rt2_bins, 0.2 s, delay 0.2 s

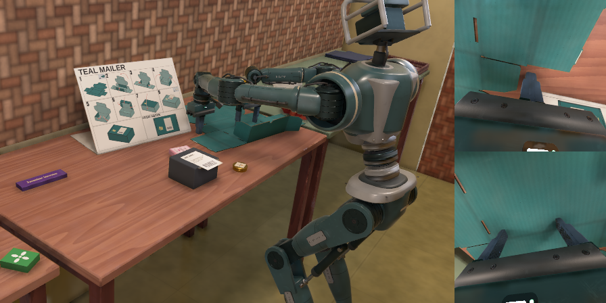R 557 -24 15, 2 0 -100, 1 100 0, 100. L 597 215 12, -1 1 -100, 0 100 1, 0. Base. Camera -649 1455 723, 60 -69 -41, -72 -69 10

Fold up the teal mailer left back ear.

0 128 128 128 128 128 128 23 129 122 129 128 128 128 255 128 128 128
